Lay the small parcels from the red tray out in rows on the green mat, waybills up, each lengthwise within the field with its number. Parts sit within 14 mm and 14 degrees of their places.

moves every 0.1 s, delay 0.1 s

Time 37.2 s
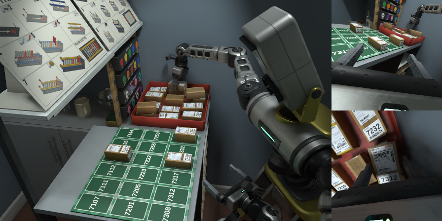C534 R509682582485599508541499591074e577625538 L537678410446500584584500554110e574665293

hold
hold
R500500500499500500478
hold
hold
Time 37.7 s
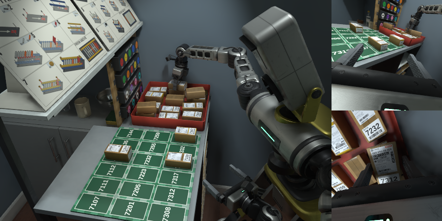C534 R509682582484599507541500591058e577625538 L537678410446500584584500554110e574665293

hold
R500492500500500500494
R500478500
R500468500
R500466499
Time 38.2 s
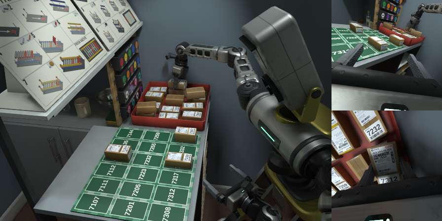C534 R508678582484599507541500591056e577625538 L537678410446500584584500554110e574665293

R500475499
R500489500
hold
hold
hold
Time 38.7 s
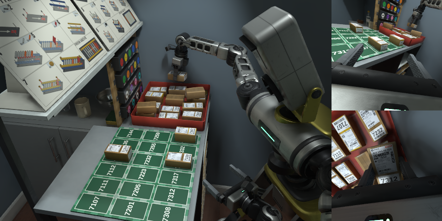C534 R509668581484599507541500591056e576623538 L537678410446500584584500554110e574665293

R498500481
R497501462500499500500e518499499
R498501451500498500500
R497502447500498500500
R497503444500498500500
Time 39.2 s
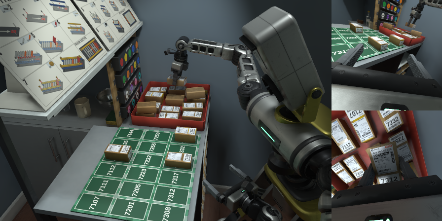C534 R507669565484598507539500592056e582622537 L537678410446500584584500554110e574665293

R496503443499498500500
R496502443499498500500e502502500
R496502444499498500500
R496502444499498500500
R497503443499497500500
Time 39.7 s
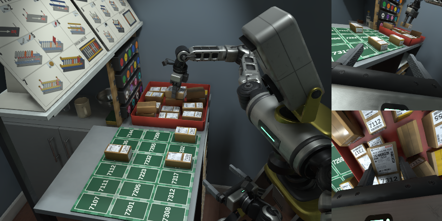C534 R505670535484598507536500593056e586621537 L537678410446500584584500554110e574665293

R497503443500497500500
R496502444500498500500
R496502444499498500500e469511502
R496503445499497499500
R496503445500497500500
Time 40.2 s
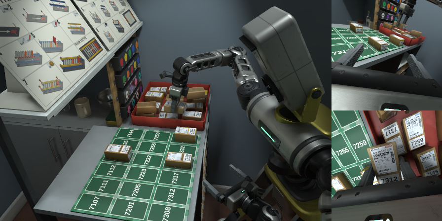C534 R503671504483598506531500595056e575624538 L537678410446500584584500554110e574665293

R496503444500498500500
R496502444500498500500
R496502444500498500500
R496503444499498500500
R496503444499498500500e443520469
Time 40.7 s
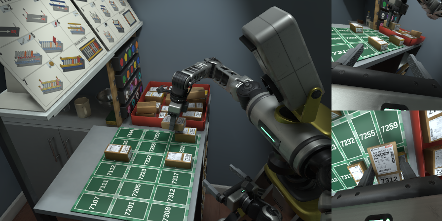C534 R500673474483598505527499596056e547634533 L537678410446500584584500554110e574665293

R497502444500497500500e444516461
R497502444500497500500e449506457
R496503443e455494456
R496502443499498500500e461483454
R497502444e467480454
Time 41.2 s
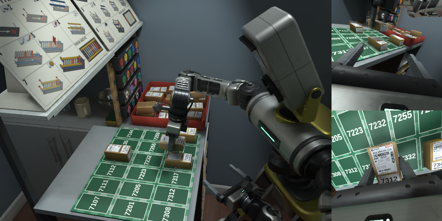C534 R498674443483598505524500597056e518639512 L537678410446500584584500554110e574665293

R497503445500498500500e471481452
R496504445e476484449 Le501500500
R496507446e481494448
R497516451e486505455
R498527460e492511464
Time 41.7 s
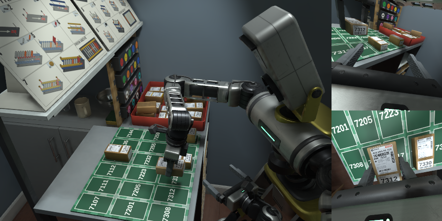C534 R495677414483598505521499598056e503631485 L537678410446500584584500554110e575665294

R499537476
R499540490
R499530498
R500515499
R501505500
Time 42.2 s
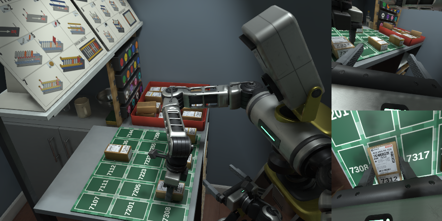C534 R495694405483598504521500598056e501639474 L537678410446500584584500554110e575665294

hold
hold
R500501500500500500510
R500501500500500500507
hold
hold
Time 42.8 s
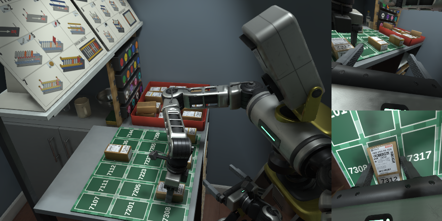C534 R495695405483598504521500598063e501640475 L537678410446500584584500554110e575665294

R500490500500500500510
R500474501
R501464507
R503464517500499500500
R505471530
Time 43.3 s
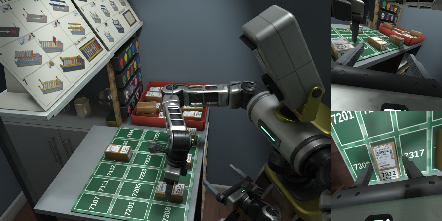C534 R495686406482598504521500598073e501635476 L537678410446500584584500554110e575665294

R507480542500498499500
R509487550500497499500
R510493553500497500500
R510496553501497500500
R510496553501497500500
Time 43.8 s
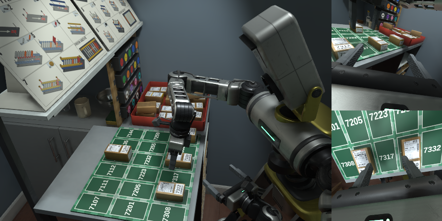C534 R499675428482598502517501599073e508631498 L537678410446500584584500554110e575665294

R510496553501497500500
R510496553500497500500
R511496552500497499500
R511496552500497499500
R511496553501497500500
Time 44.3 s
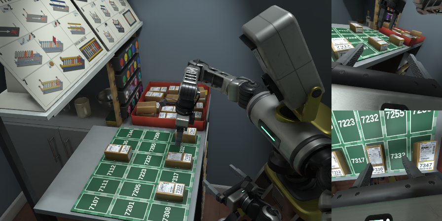C534 R505673457482598501511501599073e532632525 L537678410446500584584500554110e575665294

R511496553501497500500
R512495553500497500500e567502521
R512495553500496500500e566506513
R512496553501496500500
R513496552501497500500
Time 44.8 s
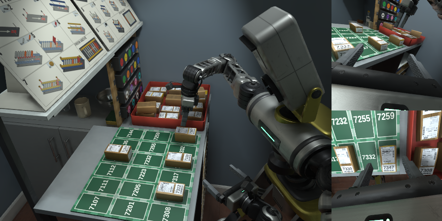C534 R512671485482598500505501600073e568632538 L537678410446500584584500554110e574665293

R513495552500497500500
R513495553500496500500e544508493
R513496552501496500500
R513496552501497500500
R514496552501497500500
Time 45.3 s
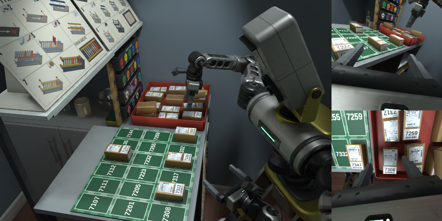C534 R519668514482598499498501600073e594635536 L537678410446500584584500554110e574665293

R515496552501497500500e519504493
R515496552501497500500e512506495
R514496552500497500500e511495496
R513496548501497500500e507485498
R512496542501498500500e503489499
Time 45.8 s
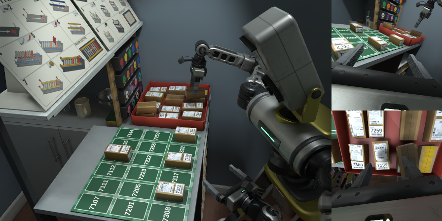C534 R527666542482598498493501600073e604636532 L537678410446500584584500554110e574665293

R508497529501498500500
R503499513
hold
hold
hold
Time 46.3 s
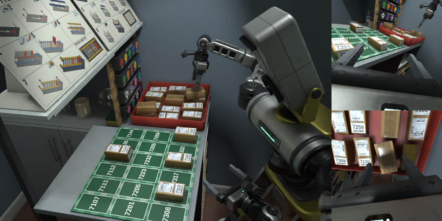C534 R531665555482598498490500600073e605633532 L537678410446500584584500554110e574665293

R499513500500501500500
R498527500500502500500
R498534500
R498533499500501500500e503510498
R499522499
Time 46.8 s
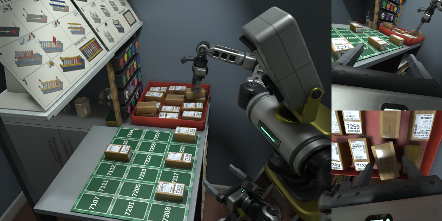C534 R531674555483598499492500600073e607635531 L537678410446500584584500554110e574665293

R499510500
R500503500
hold
R500500500500500500477
hold
